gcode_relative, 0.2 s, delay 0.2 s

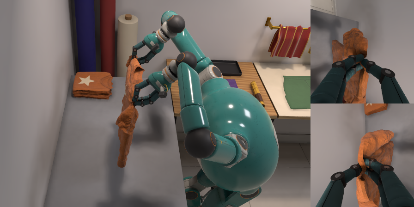R 441 -148 464, 67 1 -74, -74 -1 -67, 0, tips 0 -3 145, 12 5 147, -12 4 147. L 433 120 467, 68 2 -73, 73 0 68, 0, tips 0 6 146, 12 -5 147, -12 -4 147. Base. Camera 484 1099 1290, -9 -76 -65, -100 5 9

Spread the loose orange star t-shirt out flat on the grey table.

T1 G91 G1 X-23.2 Y-0.6 Z-3.1 A-0.1 B2.2 C0.1 S0.0
T2 G91 G1 X-22.2 Y-0.4 Z-3.7 A-0.1 B2.1 C0.0 S0.3
